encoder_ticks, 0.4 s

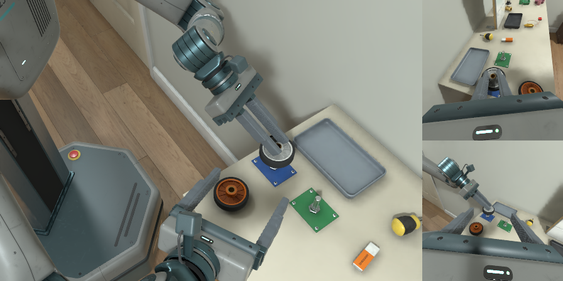R joints 32 32 11 105 96 -97 141, 603 -271 1008, 29 88 -37, 95 -31 1, 109. L joints 50 10 -60 115 15 -92 -130, 648 -78 888, 71 -29 -64, -37 -93 1, 23. Torso joints 639. Camera 614 -619 1619, -12 58 -81, 98 18 -1
2413,2409,2176,3242,3136,944,3658,109,2621,2167,1362,3362,2220,996,570,23,639

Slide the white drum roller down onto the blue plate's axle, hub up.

2413,2409,2176,3242,3136,944,3657,109,2612,2171,1354,3357,2210,1011,573,0,639
